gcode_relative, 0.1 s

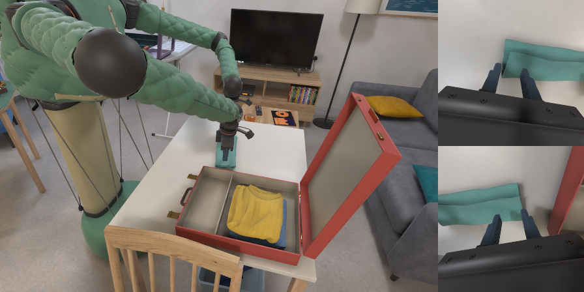R 672 -118 65, -8 13 -99, 20 -97 -15, 38. L 645 99 65, 0 -13 -99, 6 -99 13, 38. Base. Camera 815 -924 668, -17 81 -57, 97 23 3

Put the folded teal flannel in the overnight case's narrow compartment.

T1 G91 G1 X-0.9 Y-0.8 Z-0.9 A-0.3 B-0.9 C-1.6 S37.8
